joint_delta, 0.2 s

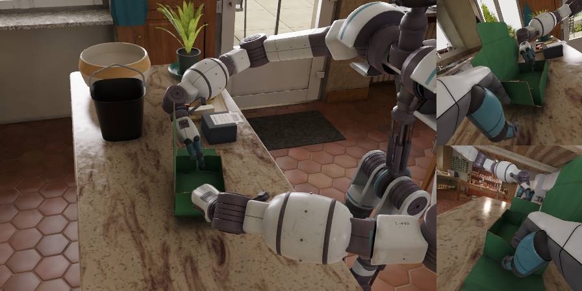R joints 61 54 -69 89 131 -61 -62, 598 -181 35, -23 40 -89, 23 91 35, 0, tips 23 47 153, 25 67 155, 9 56 76. L joints 74 52 -78 90 123 -52 -45, 660 151 92, -16 -33 -93, -39 89 -25, 26, tips 22 -26 152, 23 -90 154, 9 -54 89. Torso joints 568. Base. Camera 947 1042 938, -27 -79 -55, -95 30 3

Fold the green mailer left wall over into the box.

R498489495481504488500500t499507498i501492497m500499503 L498482520485517473451514t500508501i499491501m500499503 T499
